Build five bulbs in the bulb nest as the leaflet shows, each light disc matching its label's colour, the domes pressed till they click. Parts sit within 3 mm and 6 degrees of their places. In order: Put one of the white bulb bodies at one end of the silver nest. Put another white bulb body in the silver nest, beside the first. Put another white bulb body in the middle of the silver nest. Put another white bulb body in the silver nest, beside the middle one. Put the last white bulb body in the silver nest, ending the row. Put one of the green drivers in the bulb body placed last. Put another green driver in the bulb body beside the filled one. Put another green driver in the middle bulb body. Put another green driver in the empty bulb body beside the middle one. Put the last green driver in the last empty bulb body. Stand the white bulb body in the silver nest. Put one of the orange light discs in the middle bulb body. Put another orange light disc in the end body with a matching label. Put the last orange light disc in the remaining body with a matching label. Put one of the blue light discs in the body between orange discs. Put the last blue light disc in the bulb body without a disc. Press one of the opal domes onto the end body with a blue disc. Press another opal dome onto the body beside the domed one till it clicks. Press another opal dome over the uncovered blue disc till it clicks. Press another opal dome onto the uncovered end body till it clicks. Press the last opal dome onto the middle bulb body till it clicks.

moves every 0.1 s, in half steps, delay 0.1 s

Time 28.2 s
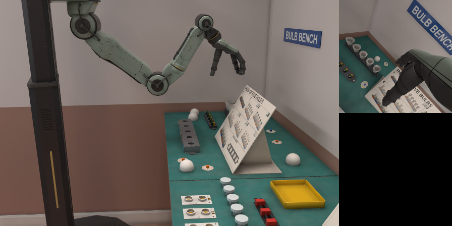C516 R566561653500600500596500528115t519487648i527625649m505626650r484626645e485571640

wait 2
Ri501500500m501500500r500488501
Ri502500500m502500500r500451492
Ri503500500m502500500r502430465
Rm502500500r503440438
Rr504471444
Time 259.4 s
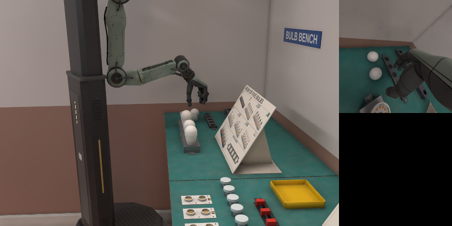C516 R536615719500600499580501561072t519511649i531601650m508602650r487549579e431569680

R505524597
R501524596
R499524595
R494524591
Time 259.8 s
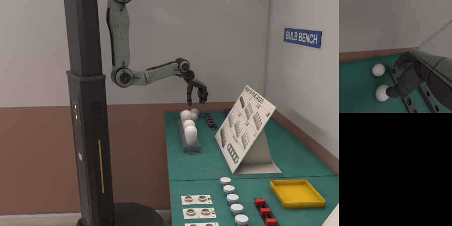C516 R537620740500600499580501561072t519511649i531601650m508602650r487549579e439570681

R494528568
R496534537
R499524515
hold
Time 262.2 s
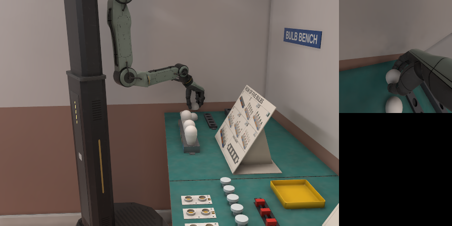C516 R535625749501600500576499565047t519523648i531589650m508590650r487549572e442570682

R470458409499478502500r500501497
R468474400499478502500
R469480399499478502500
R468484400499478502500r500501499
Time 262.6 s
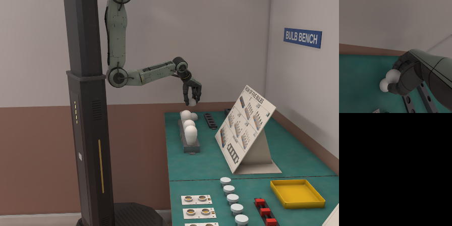C516 R529616729501600501565499576047t519523648i530589650m508590650r487551569e432569679

R469484405497480501500
R470486407497482501500
R472486408497484501500
R476496422497486503500
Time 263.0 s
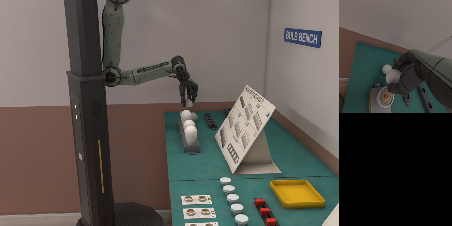C516 R522612709501600501553498585047t519523648i530589650m508590650r487552568e425568681

R482514447497490503500
R491518471
hold
hold
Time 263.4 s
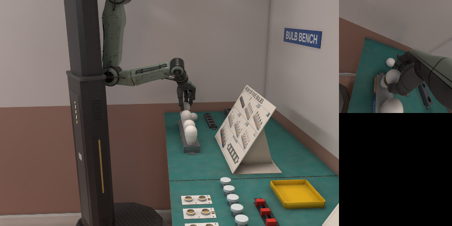C516 R519614699501600501548499588047t519523648i530589650m508590650r487552568e425568685

R500502500
R500514500t501520496i499490498m500490497
R500524500t502529493i499485497m500485496
R500524500t502530492
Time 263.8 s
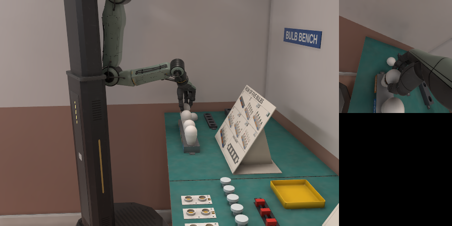C516 R519616699500600500548500588047t519523648i530589650m508589650r487552568e425568684

R500520500t502530492i499484497m500484495
R500518500
R500518500
R500524500
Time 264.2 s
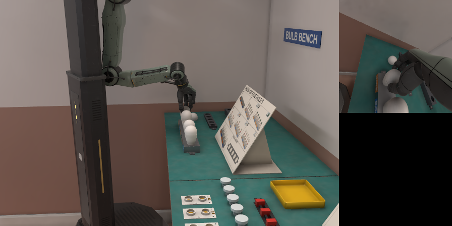C516 R519619699500600500548500588046t519523648i531588650m508589649r487552568e425568684

R501528498
R501530498
R501530498
hold
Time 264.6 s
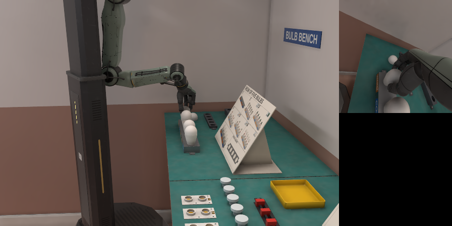C516 R519622699500600500548500588045t520523648i531586649m508588649r487552568e425568684

R501512498
hold
hold
R501504498
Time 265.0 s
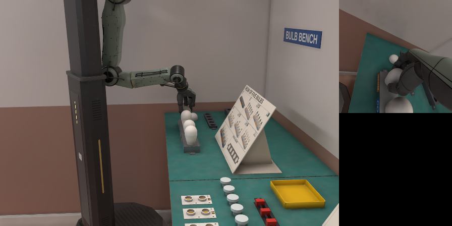C516 R519623699500600500548500588044t520523648i531585649m508588649r487552568e424568685

R501502498
R501500498
R501498498
R501494498
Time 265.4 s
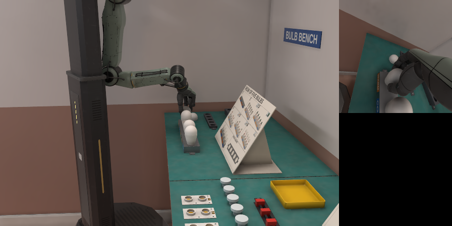C516 R519623699500600500548500588045t520523648i532586649m508589649r487552568e424568685

R500492500
R500494500
hold
hold
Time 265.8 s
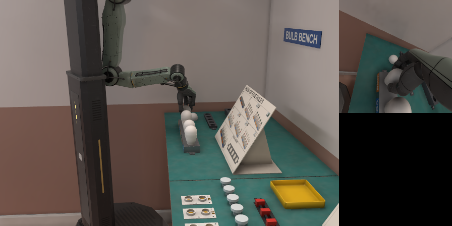C516 R519622699500600500548500588045t520523648i532586649m508589649r487552568e424568685

R500502500t502531492i498487497
R500504500
R500506500
Rt501525495i498490498m500487497
R501502498t500508499i499497499m500496499
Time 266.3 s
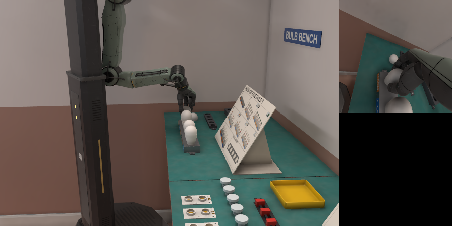C516 R519623699500600500548500588045t520523648i531586649m508589649r487552568e424568685

Rt500499500i500501500m500501500
hold
hold
Rt500499500i500501500m500501500
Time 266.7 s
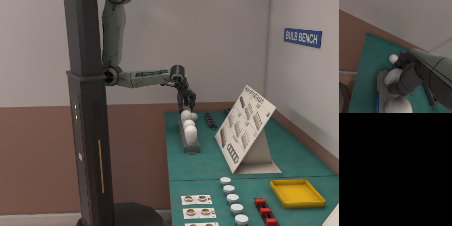C516 R519623698500600500548500588049t520521648i532587650m508591649r487552568e424568685

Rt500498500i500503500m500503500
Rt500494500i500508500m500507500r500499503
Rt500492500i499510500m500508500r500498507
Rt500495500m500505500r500497508
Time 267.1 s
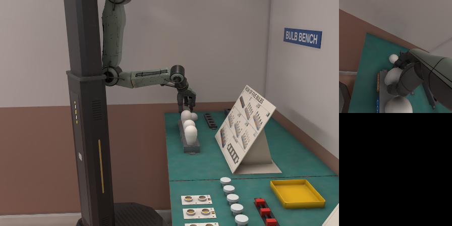C516 R519623698500600500548500588058t520517648i532593650m508596650r487551569e424568685

Rm500501500r500498507
Ri500501500r500499505
hold
Rr500500502
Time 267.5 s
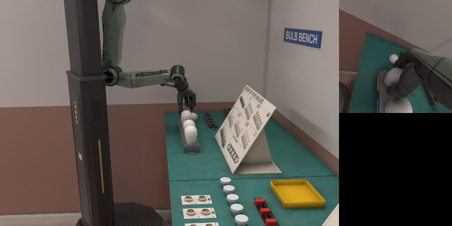C516 R519623698500600500548500588066t520514648i531598650m508598650r487548578e424568685

hold
hold
R499478502t500497500i500503500m500503500
R499454502
R501434503
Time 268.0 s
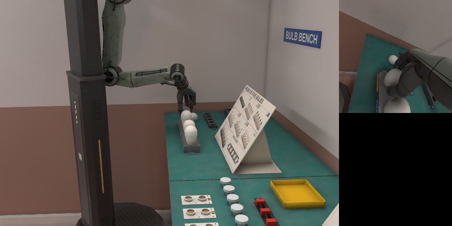C516 R519620699500600500548500588068t520512648i531600650m508600650r487548579e424568685

R505428510
R516436535
R526454560
R533486577
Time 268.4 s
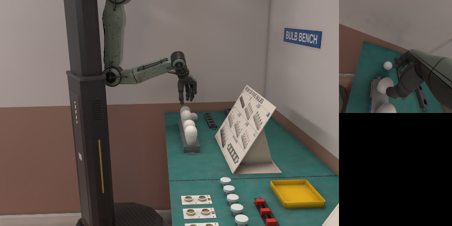C516 R521605704500600499548500588071t520511648i531601650m508601649r487548579e427569683

R537516584
R537536584
R533550577
R524566559
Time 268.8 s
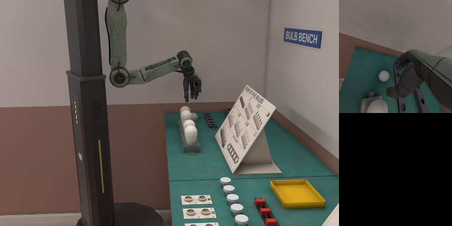C516 R529610722499600499548502588071t520511648i531601650m508601649r487548580e435570681

R517576542
R509568522
R504550508
R499528502
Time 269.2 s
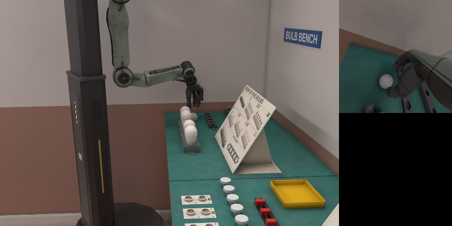C516 R532624730499600499548501588071t520511648i531601650m508601649r487548580e439570681

hold
hold
R501500498
hold
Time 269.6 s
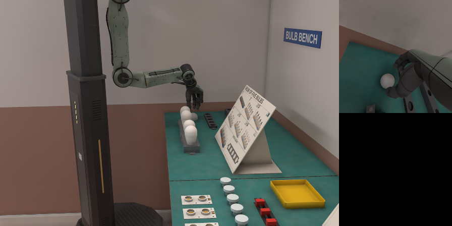C516 R532626730500600500548500588071t520511648i531601650m508601649r487548580e439570681

hold
R500518500
R500538500
R500546500
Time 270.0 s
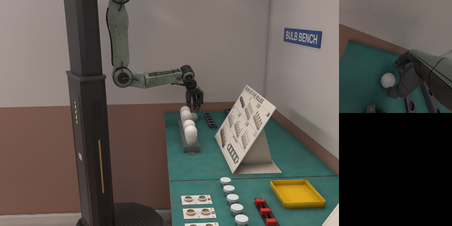C516 R532629730500600500548500588071t520511648i531601650m508601649r487548580e439570681

R502544501t500503500i500498500m500499500
R500532500t500507500i500494500m500495500
R500520500t500510500i500491500m500492500
R500510500t500511500i500489500m500489500
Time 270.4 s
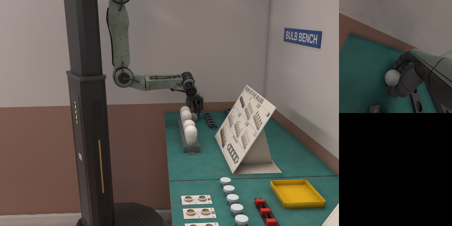C516 R532637730500600500548500588064t520515648i531598650m508598650r487548580e439570681

Rt500511500i500489500m500489500
Rt499500500i500499500m500499500
Rt500504500i499499500m500500499r500500498
Rt501510499i499498500m500498499r500500496
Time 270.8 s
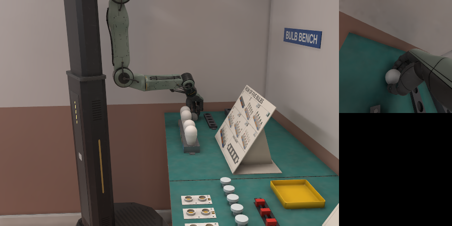C516 R532638730500600500548500588051t520521649i531590650m508591650r487548579e439570681

Rt501512498i499496499m500496499
R500496500t501512498i500493499m500493499r500500496
R500476500i500492499r500500497
R499448497500502500500r500500497
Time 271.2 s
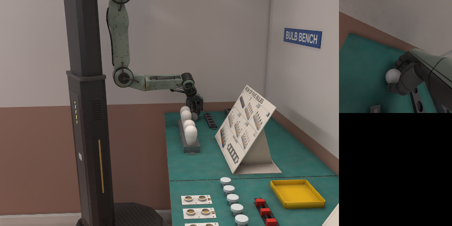C516 R532637730500600500548500588048t520524648i531590650m508591649r487548575e439570681

R498424487500506500500r500501497
R496410475500508500500t500512498r500501497
R491412457499510502500
R489422439499512502500r500501497
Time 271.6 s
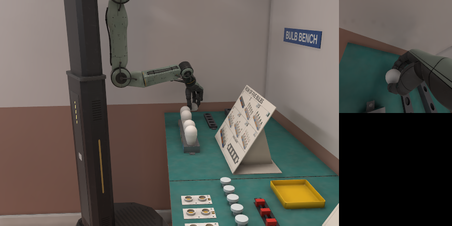C516 R532620726501600500552500586047t520523648i531589650m508590650r487549571e436570681

R489440422499514502500
R486456411499514502500
R485470402499514502500t501512498r500502499
R484480399499514502500
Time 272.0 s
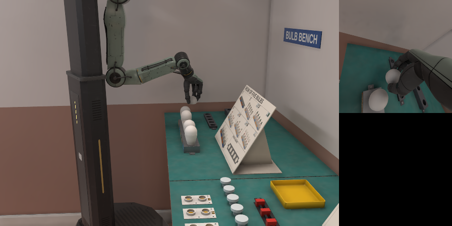C516 R529607708501600501560499580047t519523648i531589650m508590650r487550568e431569681

R484486399497516501500
R482486399497516501500
R482486397497514503500
R484488397497514503500
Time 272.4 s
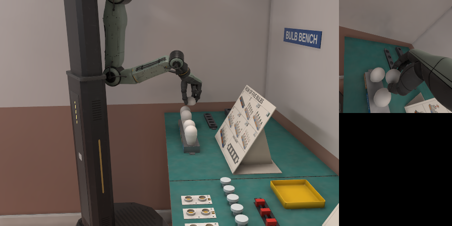C516 R525603686501600501569498572047t520523648i531589650m508590650r487552568e428569685

R484490397497514501500
R484498399497512501500
R485526413497510501500
R490552431497510503500
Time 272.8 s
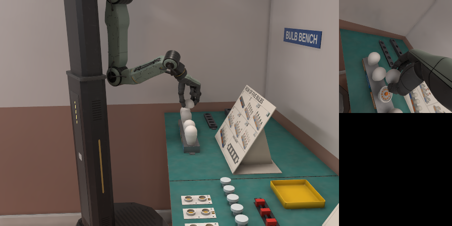C516 R522602664501600501576498565047t520523648i531589650m508590650r487552568e433569687

R493558458497508503500
R498550482497504501500
R499530496
hold
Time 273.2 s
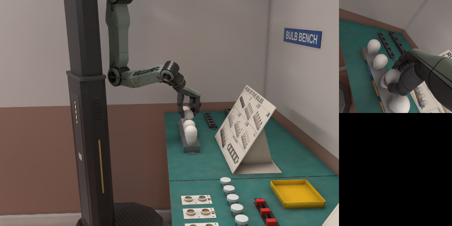C516 R520614656500600501579500561047t520523648i531589650m508590650r487552568e434569687

hold
R500500500
R500504500t502515497i499492498m499492498
R500514500t503525495i498487498m499488497r500499500
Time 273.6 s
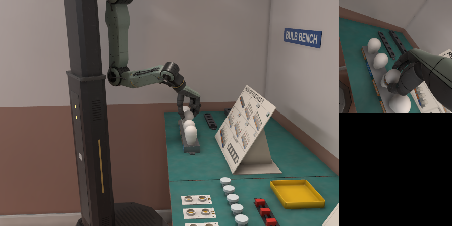C516 R520614656500600500579500561047t520523648i531589650m508590650r487552568e434569687

R500524500t504530493i498485497m499486496
R500524500t503531492i498484497m500485496
R500518500i499483497
R500516500r500501500
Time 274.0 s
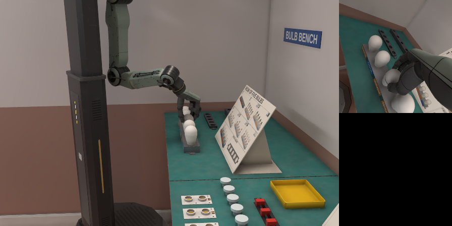C516 R520619656500600500579500561046t521524649i531589650m508589649r487551568e434569688

R498518499
R498524499
R500530500
R500530500
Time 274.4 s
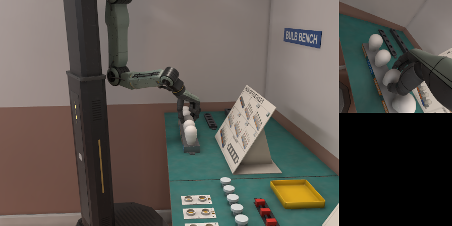C516 R520620656501600500579499561046t521524648i532589650m508589649r487552568e433569688

R500532500
hold
hold
hold
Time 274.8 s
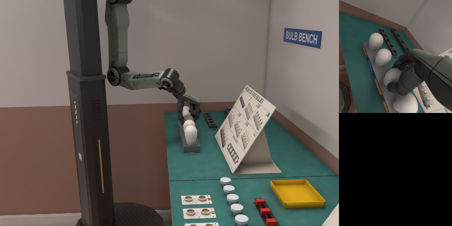C516 R520621656501600500579499561046t522523648i532588650m508589649r487552568e433569688

R498516499
R500510500
R500504500
R498498499
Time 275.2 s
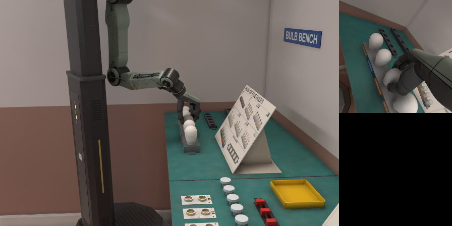C516 R520621656500600500579500561046t522523648i532588650m508589649r487552568e433569688

R498494499
R500492500
hold
hold
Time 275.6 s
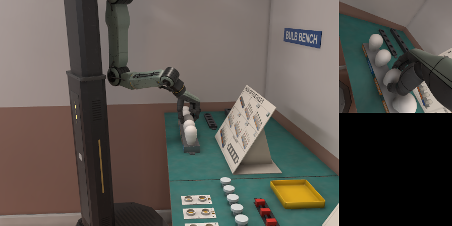C516 R520620656500600500579500561046t521523648i532588650m508589649r487552568e433569688

hold
R500502500t502533491m499484495
R500506500
R500506500
R500504500t501525494i498488497m500488497
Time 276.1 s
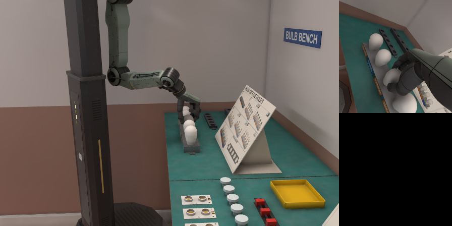C516 R520621656500600500579500561046t521523648i532588650m507589649r487552568e433569688

Rt500509499i499496499m500496499
Rt500499500i500501500m501500500
Rm500501500
Ri500501500m500501500
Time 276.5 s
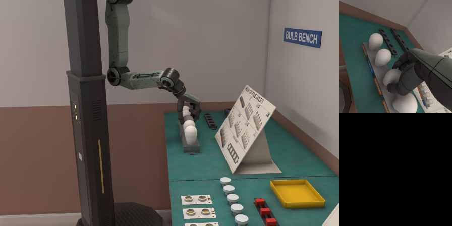C516 R520621656500600500579500561049t521521649i532589650m508590649r487552568e433569688

Rt500500499i500501500m500501500
Rt500498500i500503500m500503500
Rt499494500i500508500m500507500r500498503
Rt499491500i499509500m500509500r500499506
Rt499494500i499506500m500505500r500499506
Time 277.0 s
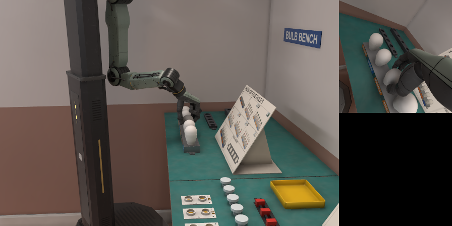C516 R520621656500600500579500561059t521517648i532595650m508596650r487551569e433569688

Rt499498500i499502500r500499507
Rr500498505
Ri500499500r500498505
hold
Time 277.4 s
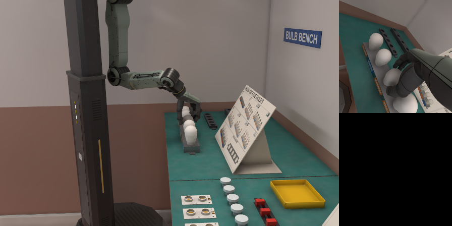C516 R520621656500600500579500561066t520514648i531599650m508599650r487549577e433569688

hold
R500474500
R499450504
R500442525500494500500
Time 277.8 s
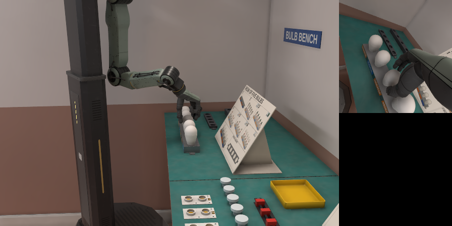C516 R520617656500600500579500561066t520514648i531598650m508599650r487548580e433569688

R500448551500486500500
R499464578500476500500
R497480601502468501500
R497488607502464501500
